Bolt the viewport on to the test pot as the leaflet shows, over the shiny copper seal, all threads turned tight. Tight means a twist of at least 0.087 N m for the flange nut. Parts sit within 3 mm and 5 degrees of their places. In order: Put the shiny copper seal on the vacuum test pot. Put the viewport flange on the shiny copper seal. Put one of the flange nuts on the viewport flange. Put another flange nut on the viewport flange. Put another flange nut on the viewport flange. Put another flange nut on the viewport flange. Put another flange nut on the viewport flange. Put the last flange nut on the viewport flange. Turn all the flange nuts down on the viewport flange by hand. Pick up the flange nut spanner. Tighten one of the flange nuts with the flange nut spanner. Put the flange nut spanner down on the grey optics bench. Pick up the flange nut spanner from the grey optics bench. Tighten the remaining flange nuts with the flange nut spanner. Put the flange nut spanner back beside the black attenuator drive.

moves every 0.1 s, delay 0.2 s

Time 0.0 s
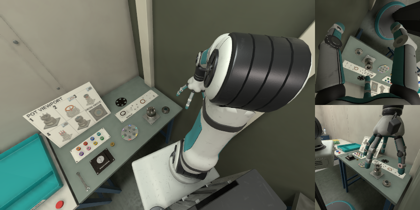C553 R558645374500600500408500461158t500410647i585472647m553573647r447573647l415472647e536532288

hold
Ri502499499l498499499
Ri510497495l490497495
Ri519494489l481494489
Ri518494489l482494489
Ri516495489l484495489
Ri511496491l489496491
Ri507498494l493498494
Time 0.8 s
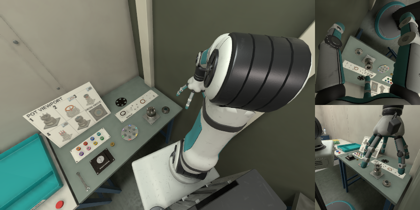C553 R558645374500600500408500461158t500410647i604466637m553573647r447573647l396466637e536532288

hold
hold
R499498500t500504500m498497500r502497500
R497496502t500507500m496494500r504494500
R491499505500499500500t500510500m494492500r506492500
R484505509500498500500t500510500m494492500r506492500
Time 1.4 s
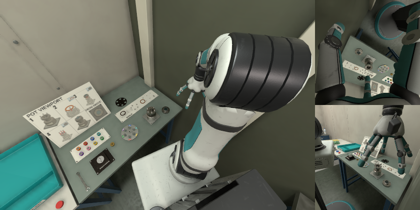C553 R558644374500600500408500461158t500411647i612464629m552572647r448572647l388464629e536532288

R478512514500497500500t500508500m494492500r506492500
R475516516500497500500t500506500m494492500r506492500
R473518516501498500500t500505500m494491500r506491500
R473519516501497500500t500506500m494491500r506491500
R473519516500497500500t500507500m494491500r506491500
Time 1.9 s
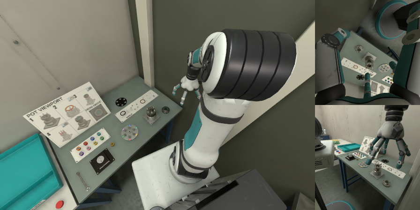C553 R548649380501600500410501457131t500426647i612464629m543559647r457559647l388464629e536532294

R473519516501497500500t500508500m493491500r507491500
R474518516501497500500t500508500m493491500r507491500
R474518516501497500500t500508500m493491500r507491500
R473518516501497500500t500508500m493491500r507491500
R473518516t500508500m493491497r507491497
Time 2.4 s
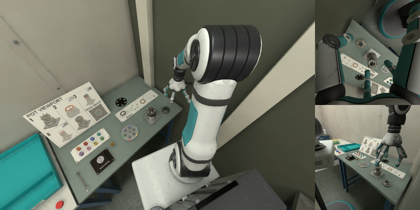C553 R532660390502600500412502452098t500438647i612464629m532544647r468544647l388464629e533537310

R474518516501498500500t500508499m493490492r507490492
R474519516501497500500t500509500m493491489r507491489
R473518515500497500500t500510499m494491489r506491489
R473518515500497500500t500511495m494492493r506492493
R474518516501497500500t500511491m494492497r506492497
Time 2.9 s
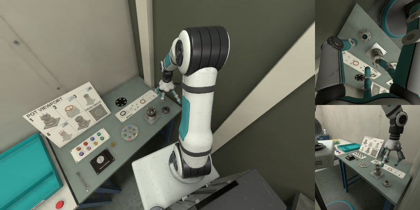C553 R517671399503600501415503447064t500451647i612464629m521529638r479529638l388464629e527543323

R474518516501497501500t500511488m494492499r506492499
R474518516501497501500t500510491m494491499r506491499
R474518515501497500500t500510495m497495499r503495499
R474518515501497500500t500508499m497496500r503496500
R474518516501497500500t500507499
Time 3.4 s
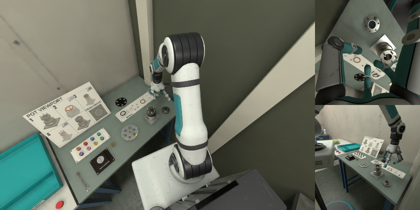C553 R504680408503600501418503443035t500468634i612464629m513518633r487518633l388464629e521550332

R473518516501497500500t500505500
R473518516501497500500t500506500
R474518516501497500500t500505500
R474518516501497500500t500501499m499499499r501499499
R474518516501497500500t500502498i498500502m498497498r502497498l502500502
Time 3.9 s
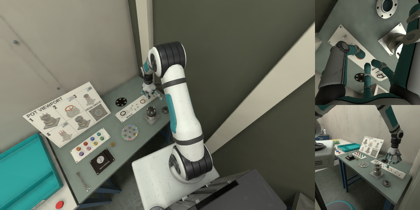C553 R488691417504600502421504438022t500479633i612464629m510514633r490514633l388464629e512562342

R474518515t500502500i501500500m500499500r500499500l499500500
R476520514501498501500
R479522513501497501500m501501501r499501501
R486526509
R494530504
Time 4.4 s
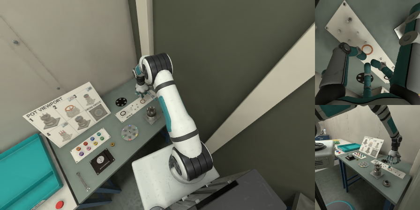C553 R473703426504600503425505434017t500483632i612464630m510513632r490513632l388464630e503580351

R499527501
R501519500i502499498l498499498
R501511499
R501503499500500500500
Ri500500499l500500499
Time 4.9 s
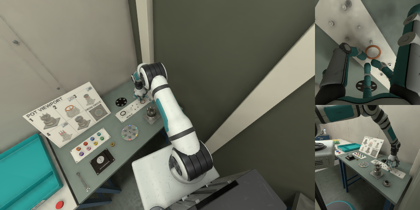C553 R470716428504600503426505433017t500483632i612464630m510513633r490513633l388464630e501589354

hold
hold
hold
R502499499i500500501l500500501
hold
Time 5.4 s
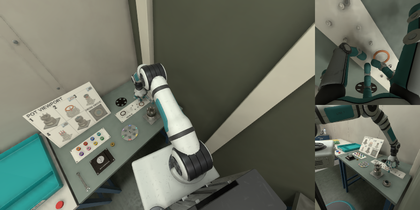C553 R470717428504600503426505433017t500483632i612464629m510513633r490513633l388464629e500589354

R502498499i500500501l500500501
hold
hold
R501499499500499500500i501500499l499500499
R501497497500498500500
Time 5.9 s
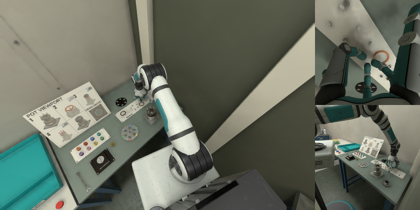C553 R470717428504600503426505433017t500483632i612464630m510513633r490513633l388464630e500589354

R499496494500495500500i502499498l498499498
R497497489500490500500
R495499484500486500500
R495502484500486500500
R496503488500489500500
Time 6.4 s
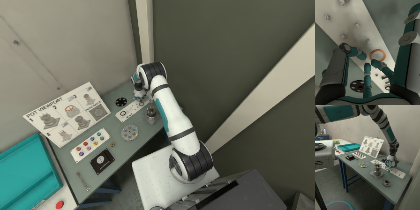C553 R469716425504600504434505425017t500483632i613463629m510513633r490513633l387463629e500587353

R499502493500494500500
hold
hold
hold
R504500501
R508502502
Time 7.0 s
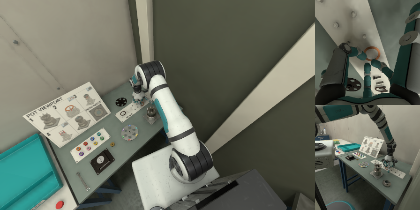C553 R467717421503600504444505417017t500483632i613463629m510513633r490513633l387463629e498585351

R511505502
R511508502
R508510502
R504509501
R502506500501500501500
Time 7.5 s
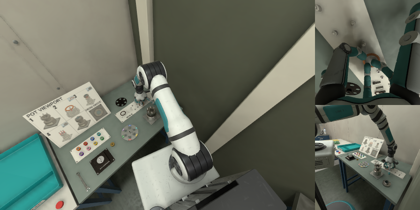C553 R471721422503600504444505417017t500483632i613463629m510513633r490513633l387463629e500587353

R501503499
hold
Rm500501501
Rm500502501r499501501
Rr499502501
Rt500502500m499500501r500500501
Rt500505500m498498501r502497501
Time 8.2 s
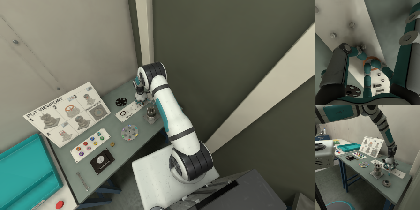C553 R471722422502600505444505417017t500483632i613463629m510513631r490513631l387463629e500588354

hold
Rt500505500m498497501r502497501
Rt500505500m498497501r502497501
Rt500505500m498497501r502497501
Rt500499500m500501501r502497501
Rr503496500
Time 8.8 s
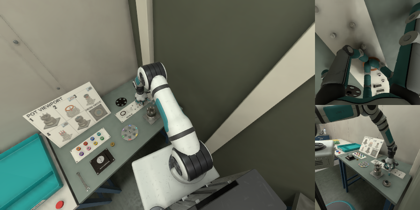C553 R471722423502600505444505417006t500490632i613463629m507509632r493509632l387463629e500588354

Rr503496500
Rt500503499i499500500m499499500r501500500l501500500
Rt500508495i497501503m496496497r502498497l503501503
Rt500512492i495502505m494493494r504494494l505502505
Rt500512490i494502505m493491492r505492492l506502505
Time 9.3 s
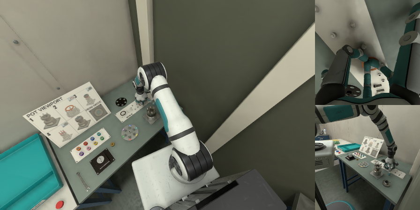C553 R471722423502600505444506417005t500489633i613463629m508509632r495506632l387463629e500588354

Ri493502506l507502506
Ri494502505l506502505
Ri494502505l506502505
hold
hold
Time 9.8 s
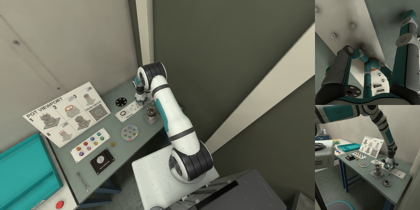C553 R471722423502600505444506417005t500490633i603466638m507510632r495507632l397466638e500588354

R502500498
R502497498
R501490498
R501481499
R501469499m495490492
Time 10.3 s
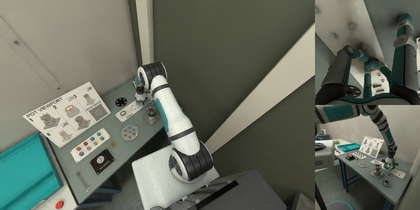C553 R472722422503600505444505417004t500490633i600467640m507509632r495507632l400467640e500587353

R503460496
R507458488499497500500
R513461479499494500500
R518466471500492500500
R522469464500491500500
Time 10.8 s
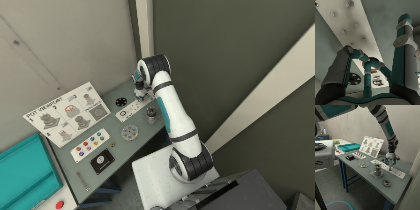C553 R473706420502600505446505416004t500490633i600467640m507509632r495507632l400467640e503574348

R524471461499490500500
R524472462499490500500m496490492r504491492
R523474463499490499500
R521477464500490499500
R517492471500492500500
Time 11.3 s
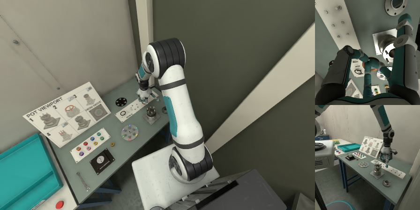C553 R483689401501600505461505408004t500490633i600467640m507509632r495507632l400467640e511553332

R512508481499495500500
R506517491
R503518497499499500500m496489492r503491493
R502511499
R501503500
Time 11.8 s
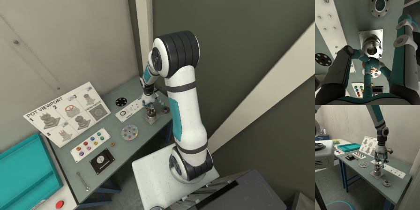C553 R490687389501600505472506404004t500490633i600467640m507509632r495507632l400467640e515546325

hold
hold
R504500500504500498500
R507502501507500496500
R508505502508500496500
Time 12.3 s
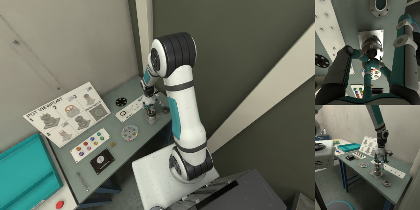C553 R491690388501600505473505404004t500490633i600467640m507509632r495507632l400467640e515548327

R507508502508500496500
R505510501506500498500
R502512500m497489492r502490493
R502510500
R501506500
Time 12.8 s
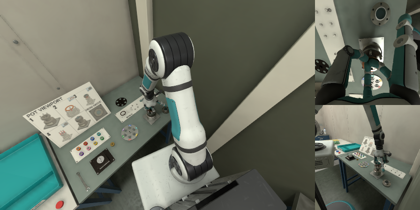C553 R494695390507598518474519405004t500490633i600467640m507509632r495507632l400467640e513549327

R501503499499500500500
R501502499
R502502499498500501500
R502501499496500501500
R501500499496500501500m498488492r501490493
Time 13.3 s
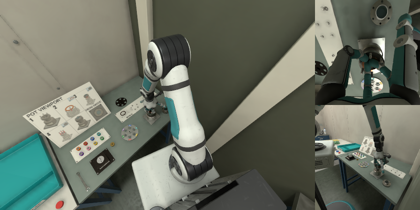C553 R494698390507598517474518405004t500490633i600467640m507509632r495507632l400467640e512550329

R501500500497500501500
hold
hold
hold
Rt500506495m499494496r500495497
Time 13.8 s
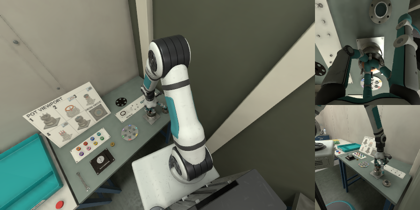C553 R494699390506599511473513404004t500490633i600467640m507509632r495507632l400467640e513551331

Rt500501500m500499500r500499500
Rt500499500m500501500r500501500
Rm501501500r499501500
Rt500499499r500502499
Rt500497500i502499499m501502500r499503500l498499499
Rt500496500r498504500
